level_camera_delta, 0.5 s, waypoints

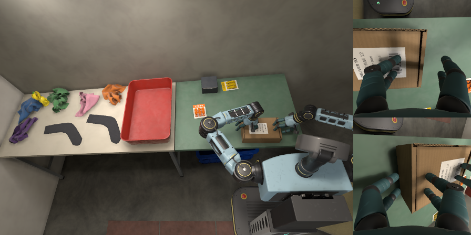R 471 1320 647, -51 86 4, -86 -51 5, 52, tips 18 -34 131, 19 34 131, -19 33 131, -19 -34 131. L 270 1295 656, -8 100 2, -100 -8 5, 79, tips 18 66 131, 19 -30 132, -19 -41 131, -19 66 131. Base. Camera 1390, -13 85 51, 99 15 0

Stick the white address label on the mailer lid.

R500503501499500499499t500500500i500500500m500491499r500499500 L558507497499500502495t500500500i500506498m500491500r500500500 B500500500
